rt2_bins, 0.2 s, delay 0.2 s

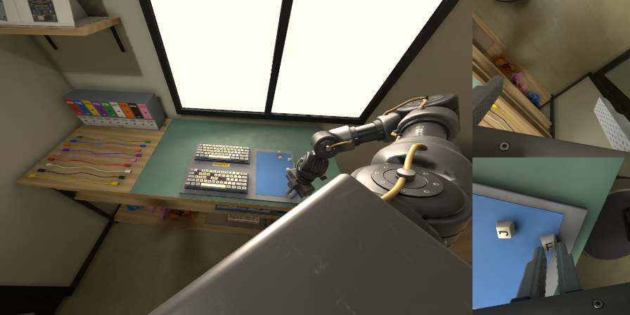R 258 -419 813, 3 15 -99, -98 20 0, 13. L 431 450 1195, 0 0 -100, 0 100 0, 110. Head -33 50. Camera 115 -41 1457, 54 -35 -77, -54 -84 0

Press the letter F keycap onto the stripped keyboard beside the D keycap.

0 131 130 140 128 128 132 247 128 128 128 128 128 128 0 128 128
